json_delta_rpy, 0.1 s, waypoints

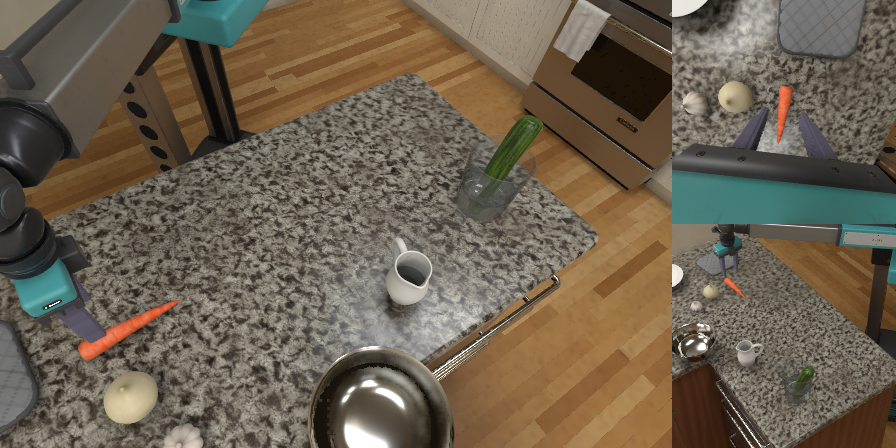R 283 -868 109, -7 -9 -99, -81 58 0, 59. Camera 688 -953 683, -15 52 -84, 95 31 2

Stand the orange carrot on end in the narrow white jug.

{"arm": {"position": {"x": -3.6, "y": -4.3, "z": -32.6}, "rotation": {"roll": 0.1, "pitch": -0.3, "yaw": 0.0}, "grip": 0.49}}
